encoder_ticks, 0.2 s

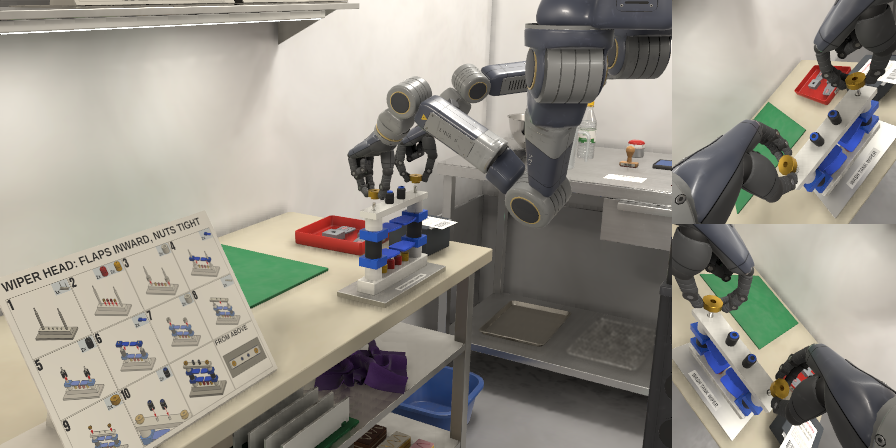R joints 51 78 -97 102 53 -56 41, 522 -151 1111, -1 0 -100, 94 33 -1, 22, tips 14 27 124, 24 64 126, 6 63 125, -10 43 56, -22 42 51. L joints -57 39 50 97 -20 -84 -20, 522 28 1112, 0 0 -100, -95 32 0, 22, tips 15 -26 124, 23 -64 125, 7 -63 125, -10 -43 56, -21 -42 51. Torso joints 779. Base. Camera -304 1421 1509, 53 -80 -28, -83 -55 0
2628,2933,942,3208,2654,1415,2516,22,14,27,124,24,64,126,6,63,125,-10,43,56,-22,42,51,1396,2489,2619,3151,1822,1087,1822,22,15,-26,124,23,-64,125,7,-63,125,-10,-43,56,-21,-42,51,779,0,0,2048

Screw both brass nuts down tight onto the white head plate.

2628,2934,942,3208,2655,1413,2516,7,16,41,120,22,53,123,6,58,124,-11,44,55,-21,41,51,1396,2489,2619,3150,1823,1088,1822,8,14,-40,121,23,-59,124,6,-54,122,-10,-42,56,-21,-41,51,779,0,0,2048
